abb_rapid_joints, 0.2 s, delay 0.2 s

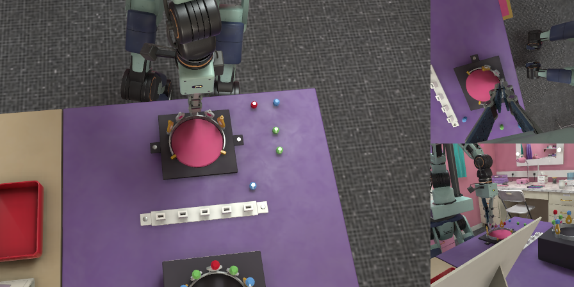R joints 17 22 32 121 -17 42 -77, 422 74 78, 0 0 -100, -98 -22 0, 6. Torso joints 301. Camera 866 126 947, -38 0 -93, -11 99 4
MoveAbsJ [16.8,21.7,31.6,121.2,-16.8,41.5,-76.9], vmax, fine, tool0;
g_MoveTo 5.9;
Set_torso [300.7];

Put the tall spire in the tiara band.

MoveAbsJ [16.6,22.0,31.4,121.3,-17.2,41.0,-76.6], vmax, fine, tool0;
g_MoveTo 0.0;
